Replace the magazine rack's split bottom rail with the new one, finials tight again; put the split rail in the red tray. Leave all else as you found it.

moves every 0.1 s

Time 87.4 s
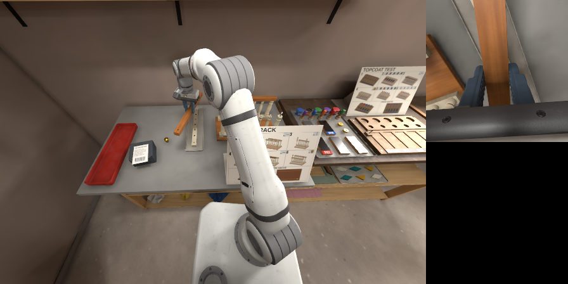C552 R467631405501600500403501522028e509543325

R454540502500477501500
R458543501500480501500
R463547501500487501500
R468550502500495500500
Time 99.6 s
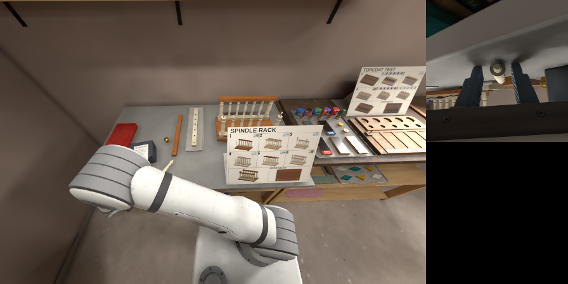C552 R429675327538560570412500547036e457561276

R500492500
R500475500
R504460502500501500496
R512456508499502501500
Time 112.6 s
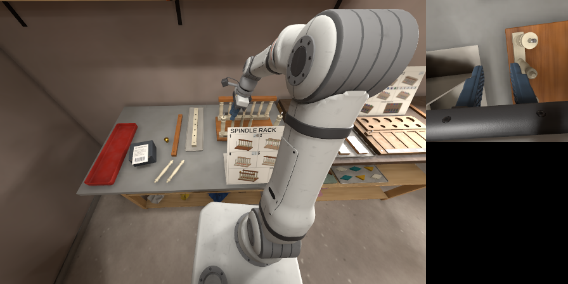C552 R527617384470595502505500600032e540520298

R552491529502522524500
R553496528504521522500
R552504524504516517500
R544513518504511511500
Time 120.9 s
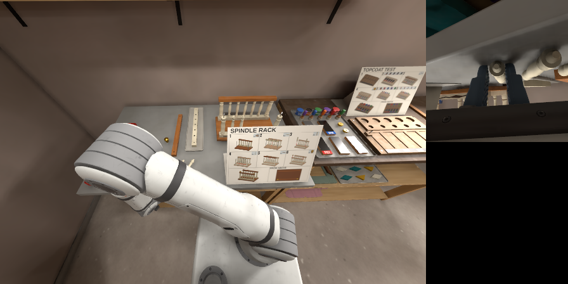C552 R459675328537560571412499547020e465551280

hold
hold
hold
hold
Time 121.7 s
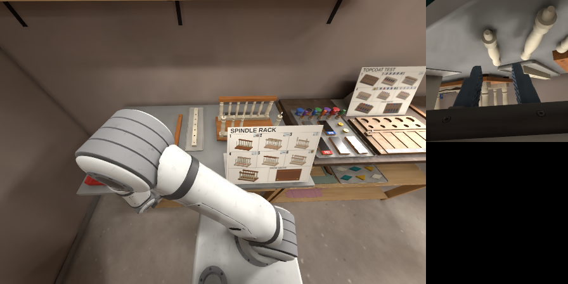C552 R460663329537561570412499548036e472543279

R516450515493508504500
R524455523487513508500
R529461528484517512500
R532466531483519514500
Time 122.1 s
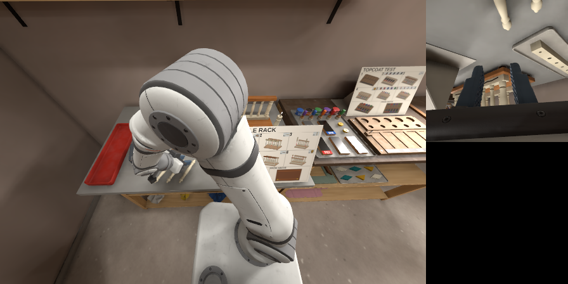C552 R469645338540576551422499563032e496527283

R533469532483520516500
R534471533484521517500
R534472534486521518500
R534474534488520519500
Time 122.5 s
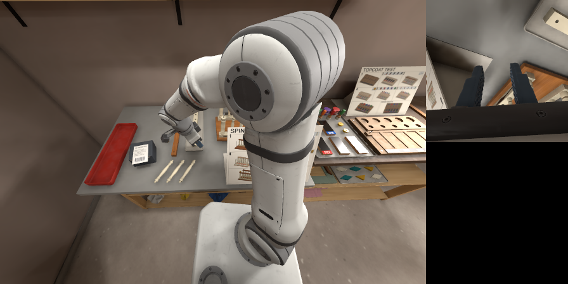C552 R486631354526595516449499586032e517520287

R536475534489520521500
R537476534491520522500
R538478535493520522500
R539479535494521522500
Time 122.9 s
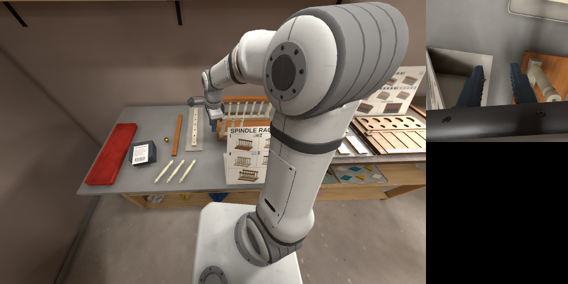C552 R503621370495600500478499597032e530518290

R541482535495521523500
R543485534498520523500
R545488534500520523500
R547492534502520523500
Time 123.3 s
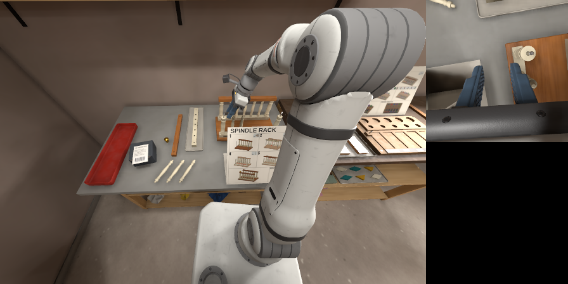C552 R522614385460592504508500600032e541520297

R548499533503519521500
R546508529503515517500
R538516523502510511500
R523522514501505505500
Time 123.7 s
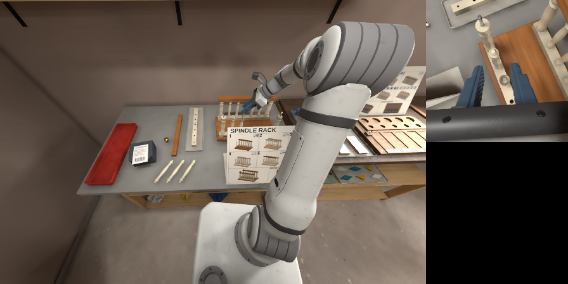C552 R541619396443580516528500596032e552525307

R510521506501502501500
R503511501
R500503499
hold
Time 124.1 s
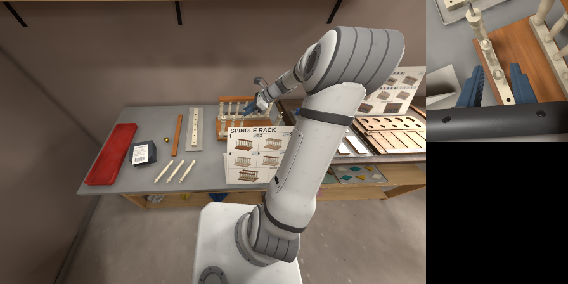C552 R542623397443580517528500596032e554527310

hold
R500511500
R500522500
R500527500
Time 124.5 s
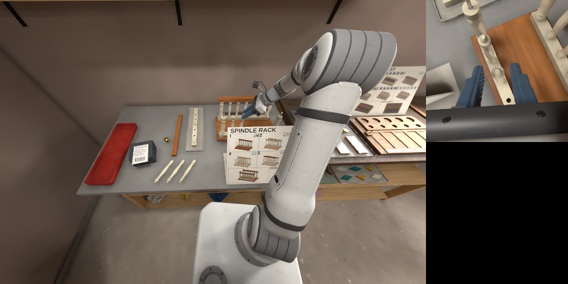C552 R542630397443580517528500596032e555528312

R500524500
R500516499
R500508500
hold
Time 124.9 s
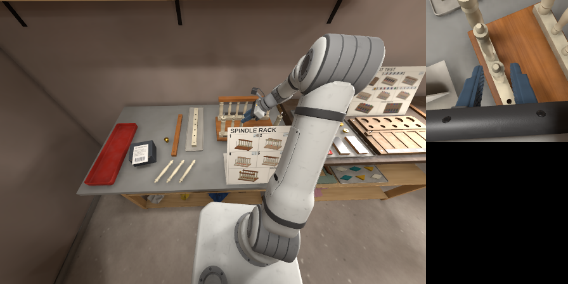C552 R542636397443580517528500596032e556531316

R500500500
R500500500500500500468
hold
hold
hold
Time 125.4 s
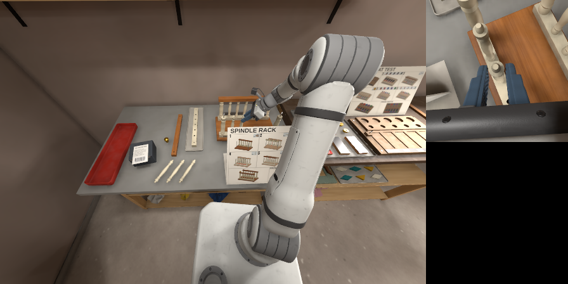C552 R542636397443580517528500596017e556531316

hold
hold
hold
hold
R500485500
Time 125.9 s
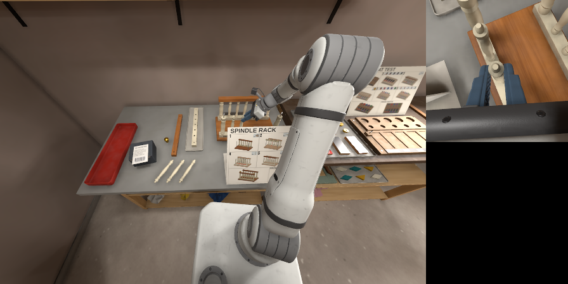C552 R542635397443580517528500596016e556531316

R499469499500499500500
R496457494499496496500
R491453489498491491500
R482459481497485484500
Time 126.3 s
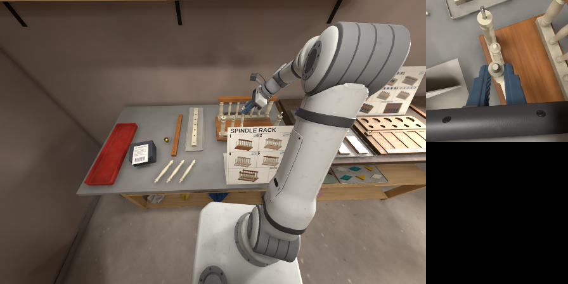C552 R539617393450586511519499598016e552525307

R474471473497481477500
R467487468498477473500
R462500465500475472500
R461511467503475471500
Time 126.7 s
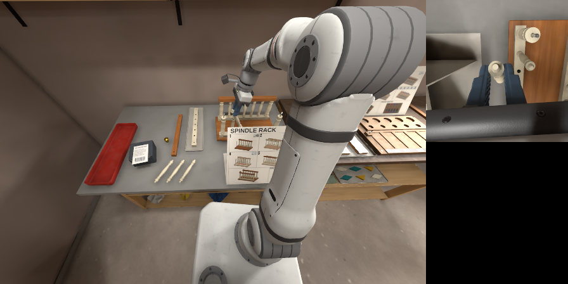C552 R524613379487599499484499599016e540519295

R462517469506475471500
R463521471509475473500
R464524472512475474500
R465527473515475475500
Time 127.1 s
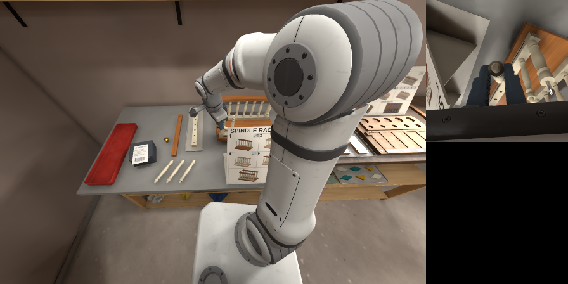C552 R508623367526595517449499586016e529517287

R466528475517475476500
R467529476518475478500
R467530476520475480500
R467531473520477484500
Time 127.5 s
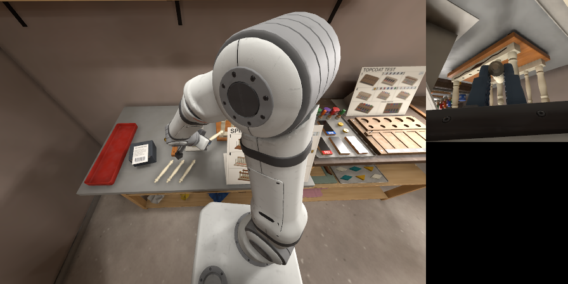C552 R493636356541573555420500561016e516520285

R468532471518481488500
R471535468512488493500
R473538465505494497500
R476540463
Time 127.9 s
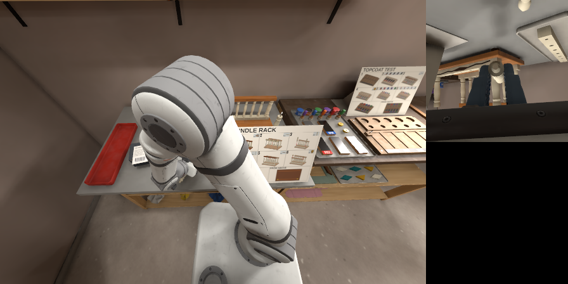C552 R480652341537560571412500547016e493529285

R480541464
R486539470
R491534478
R496530489
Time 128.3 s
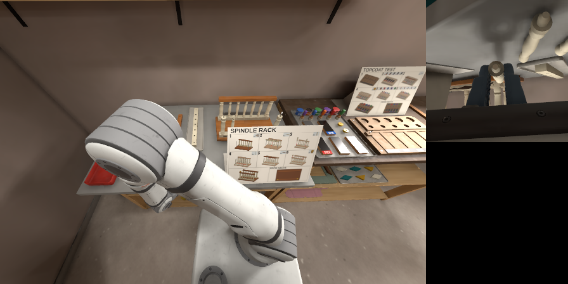C552 R474668329537560571412500547016e475541281

R499526497
R500518500
R500509500
hold
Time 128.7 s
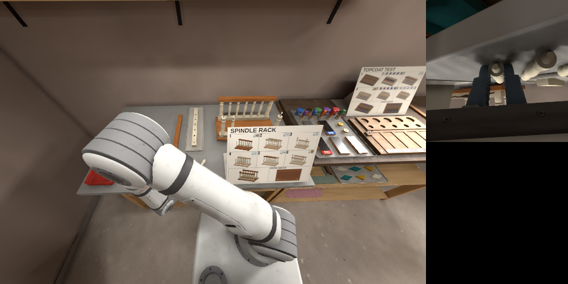C552 R474675329537560570412500547016e468548282

hold
hold
R500501500
hold
R500502500
R500502500500500500500
hold
hold
R500500500
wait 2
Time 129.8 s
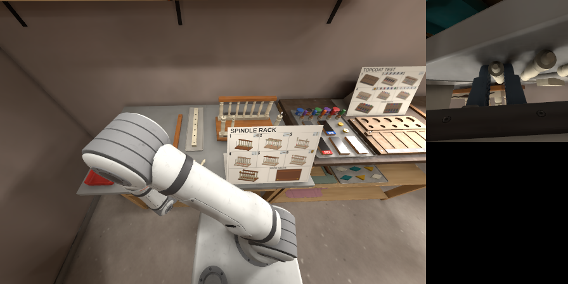C552 R474675328537560571412499547016e468548282

hold
R500500500500500500510
R500500500500500500504
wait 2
R500500500500500500514
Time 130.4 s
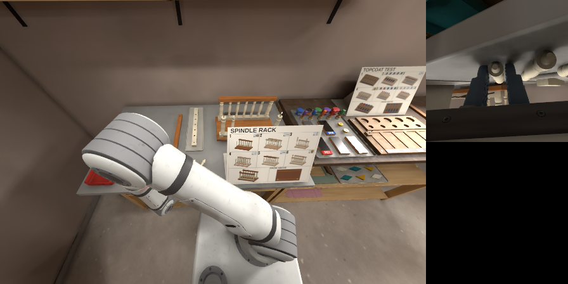C552 R474675328537560571412499547020e468548282

hold
hold
hold
R500493500
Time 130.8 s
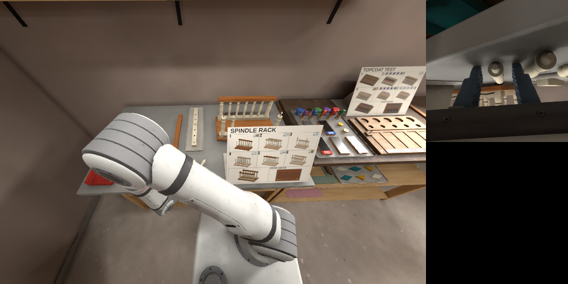C552 R474675328537560570412499547036e468548282

R500476500
R502459502499501501496
R506450507496505503500
R511449514491510505500
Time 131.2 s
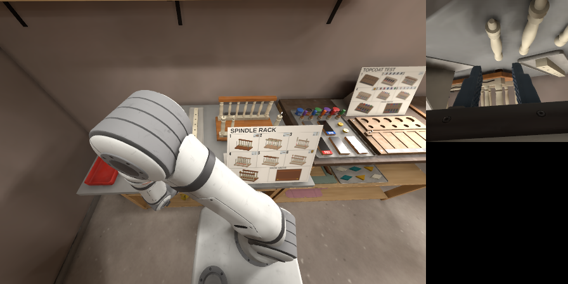C552 R475659330538563568413499550035e482535280

R516453521485516510500
R521458526482521514500
R523463531481522517500
R523466533482523519500
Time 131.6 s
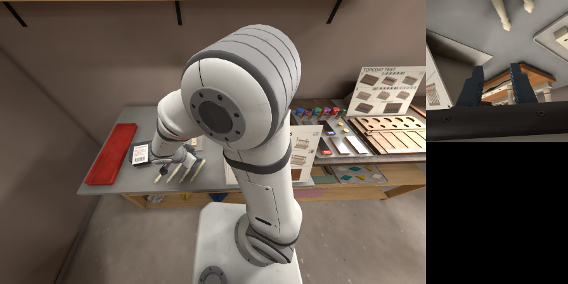C552 R484640341538584538431499573032e511521283

R524468534484523520500
R525469535486523521500
R525470536488523523500
R526472538490523524500
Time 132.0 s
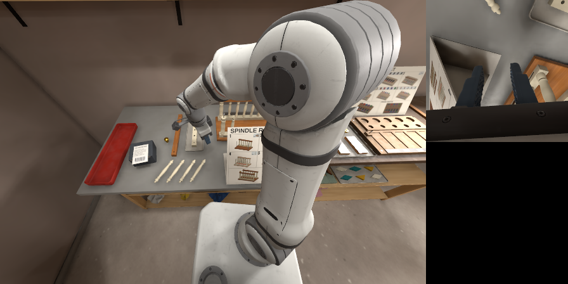C552 R495627357515599507461500592032e526517286

R528474539492523525500
R530476540495523525500
R532479541497523526500
R534484541499523526500
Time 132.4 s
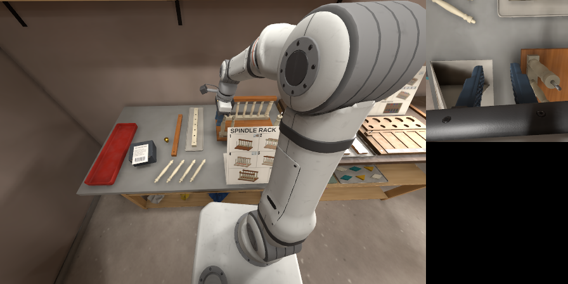C552 R508616374477597499495500600032e536518292

R537490542502523526500
R537498541503522524500
R536509537504518519500
R529519530503512512500
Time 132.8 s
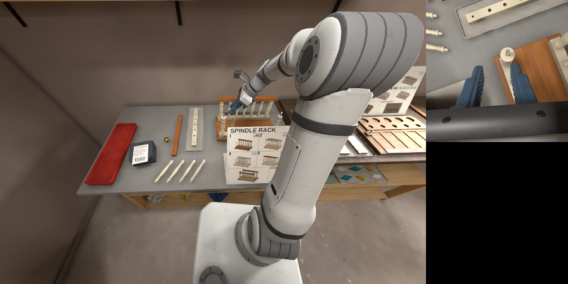C552 R525615392447583514526500597032e545522302

R517524517502506506500
R507521506
R502512501501501500500
hold
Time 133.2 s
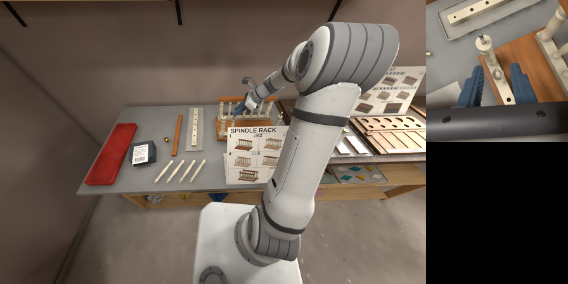C552 R530623396443580519531500595032e549525308

R499500499500500500500
hold
R500504500
R500514500
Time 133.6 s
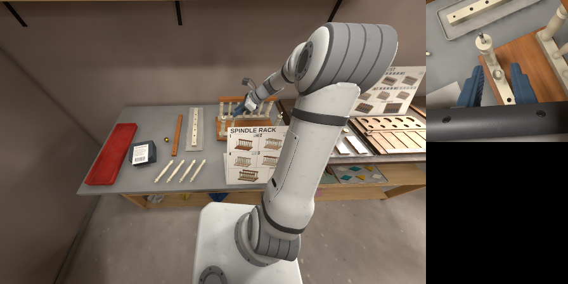C552 R530625396443580519531500595032e549525309

R500523500
R500526500
R500522499
R500513499
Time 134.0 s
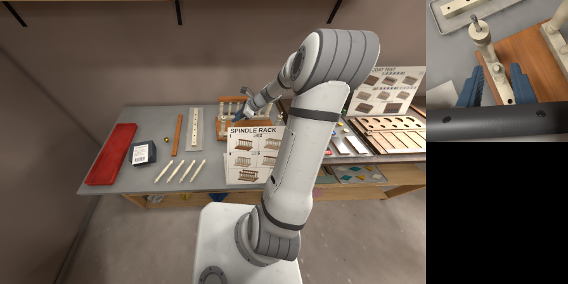C552 R529635396443580519531500595032e550528313

R500506500
hold
hold
R500499500500500500468
hold
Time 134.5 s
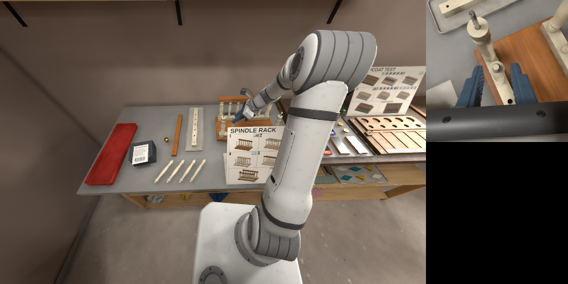C552 R529636396443580519531500595031e550529315

R500500500
hold
hold
hold
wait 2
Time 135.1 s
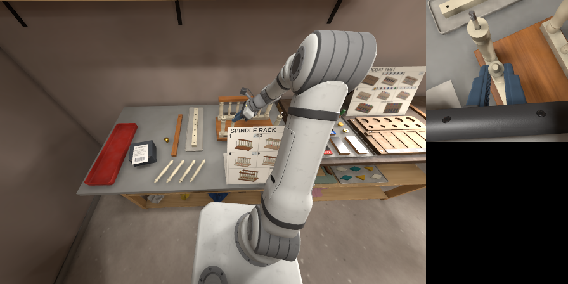C552 R529636396443580519531500595016e550529315

R500486500
R499470499500499499500
R496457494499496496500
R491454489497492491500
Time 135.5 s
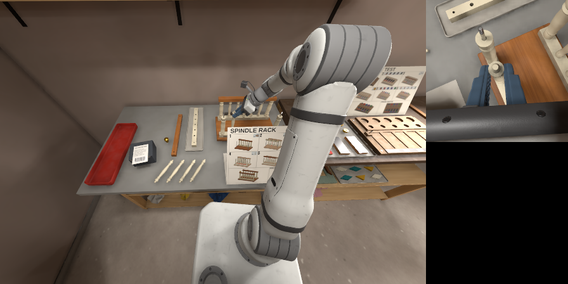C552 R529625395445581517529500596016e548525308

R483463482496486484500
R475477474496481479500
R469493468498477475500
R466505465500475472500
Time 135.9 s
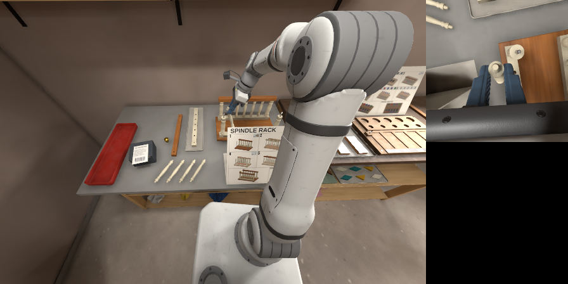C552 R519614385469595502503499600016e539520298

R466515465502475471500
R468521466505475472500
R471524468508474473500
R474526468510474473500
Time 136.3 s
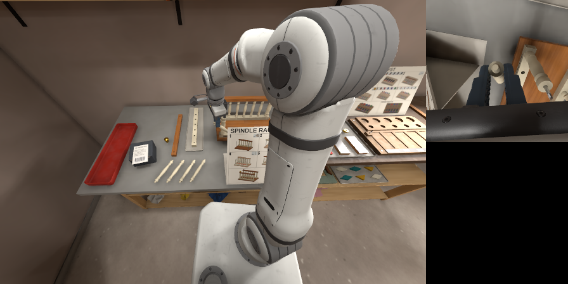C552 R504622370512599505465499593016e529519291

R476529469513475474500
R477530469516475476500
R480530469518475478500
R482530468519475480500
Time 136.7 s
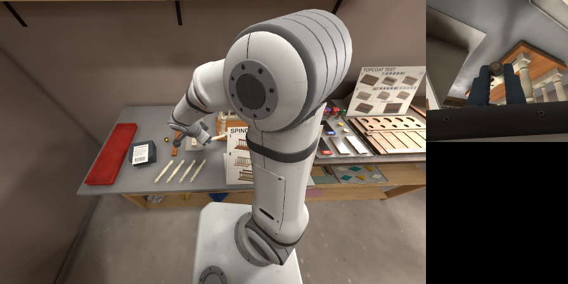C552 R494635356539584537432499573016e517520287

R485531467520476483500
R488533465519479486500
R492536463513486491500
R497540462506493496500
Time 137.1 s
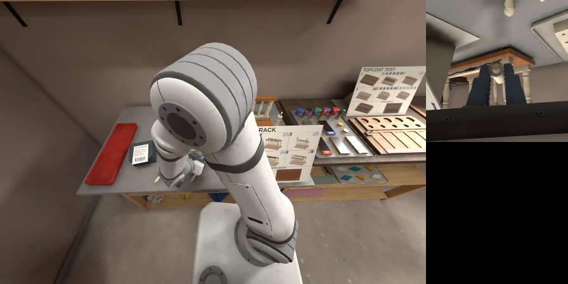C552 R488650340539562569413500549016e496527284

R501545467502498499500
R503547474
R502541486
R502531496
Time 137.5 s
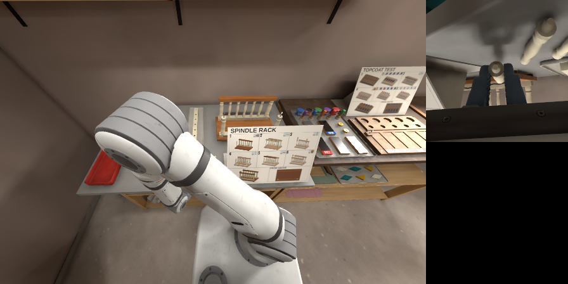C552 R489669329538560571412500547016e475541284

R501519500500500501500
R500509500
R499503500
hold
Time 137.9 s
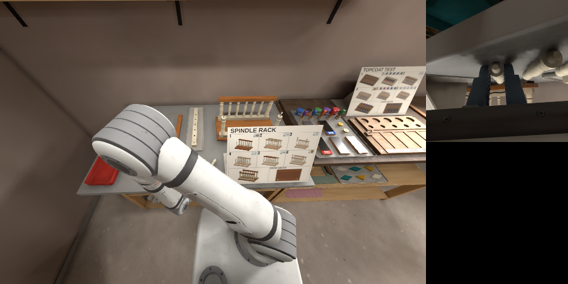C552 R489675329538560571412499547016e470547286

hold
R500501500
hold
hold
R500500500
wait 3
R500500500500500500510
